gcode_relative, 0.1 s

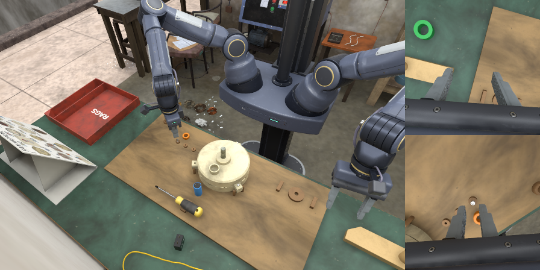R 447 -240 937, 0 0 -100, -59 -81 0, 20. L 498 372 1045, 31 5 -95, 17 -99 0, 62. Base. Camera 916 270 1673, -52 -41 -75, -56 83 -7

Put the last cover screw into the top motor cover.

T1 G91 G1 X-0.2 Y0.3 Z-6.2
T2 G91 G1 X0.5 Y-0.2 Z0.1
